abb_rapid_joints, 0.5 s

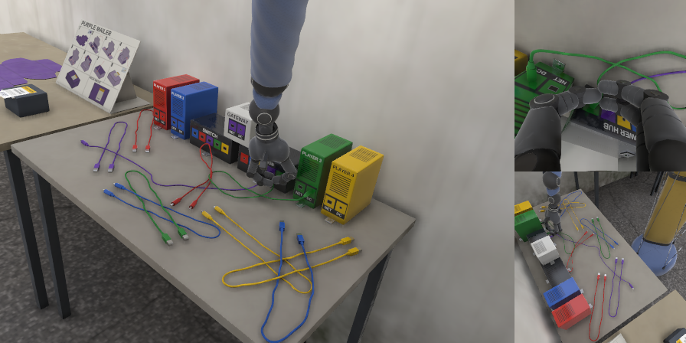R joints 31 87 -73 87 -33 -14 15, 521 -891 46, 26 -22 -94, 32 94 -13, 0, tips 0 -9 158, 15 6 159, -15 10 161. Torso joints 919. Base. Camera -517 -733 673, 86 -9 -50, -4 -99 11
MoveAbsJ [30.7,86.9,-72.6,87.2,-32.5,-13.8,15.2], vmax, fine, tool0;
g_MoveTo 0.0;
Set_thumb [0.0,-9.3,158.0];
Set_index [15.2,5.6,158.9];
Set_middle [-15.2,10.0,160.6];
Set_torso [918.8];
Set_base [0.0,0.0,0.0];

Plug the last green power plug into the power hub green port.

MoveAbsJ [30.9,86.3,-72.2,86.3,-33.2,-14.3,15.8], vmax, fine, tool0;
g_MoveTo 0.4;
Set_thumb [0.0,-5.2,154.7];
Set_index [15.2,2.3,157.5];
Set_middle [-15.2,1.5,157.2];
Set_base [0.1,0.0,0.0];
